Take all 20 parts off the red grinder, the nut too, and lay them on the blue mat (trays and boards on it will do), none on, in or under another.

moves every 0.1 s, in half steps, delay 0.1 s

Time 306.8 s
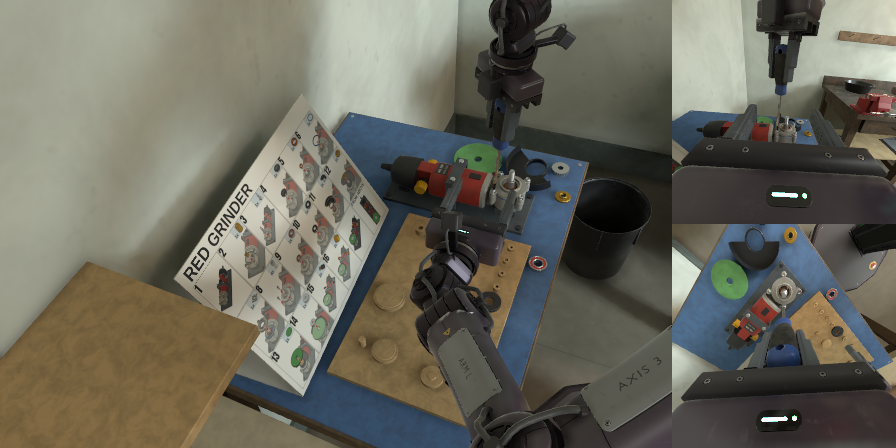C549 R549673440495600499534500406032e609581483 L540678414543500590590500457075e527633286

R502508500500500500500
R504506499500452500500e492492494
R504506499502406500500
R504506499500386500500
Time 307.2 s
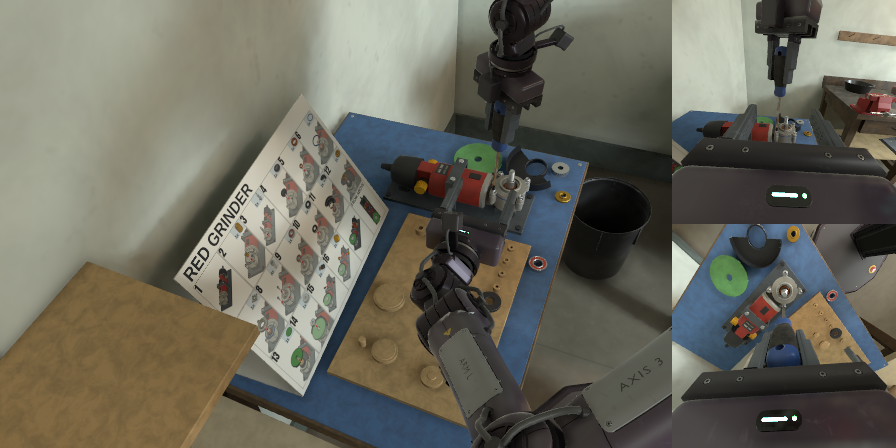C549 R549673439495600497562500422032e609579482 L540678414543500590590500457075e527633287

R504506499500382500500e490488492
R504506499502382500500
R504506501500382500500
R504506501500382502500
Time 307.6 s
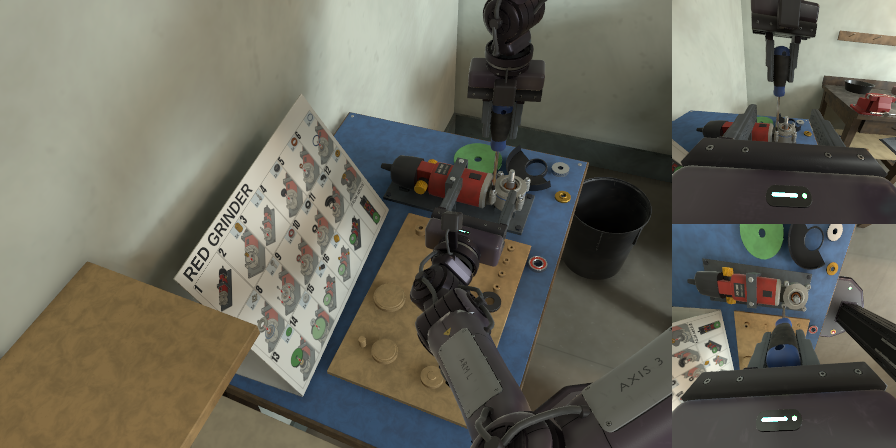C549 R549673439500600494600500498032e607576481 L540678414543499590590500457075e527633287

R504506501500382502500
R504506501500382502500
R504506501500382502500
R502506501500382502500e482478484
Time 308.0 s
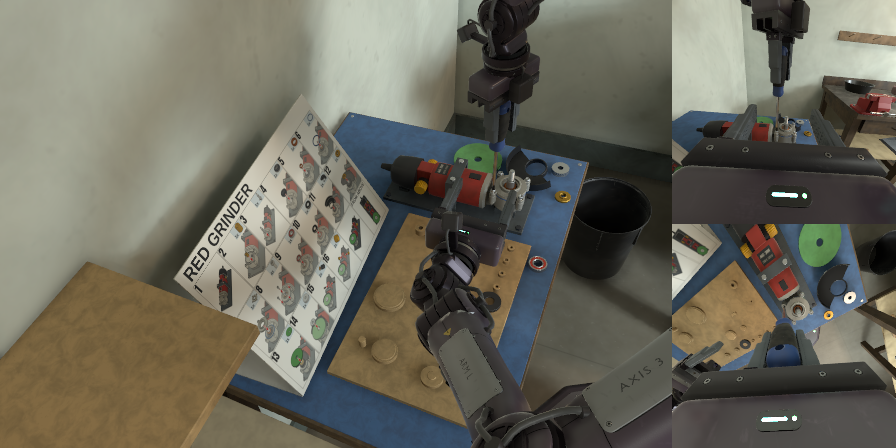C549 R550673440504600496565501576032e604573479 L540678414543500590590500457075e527633287

R502506501500382502500
R502506501500382502500
R502506501500382500500e488500495
R500506502498382500500
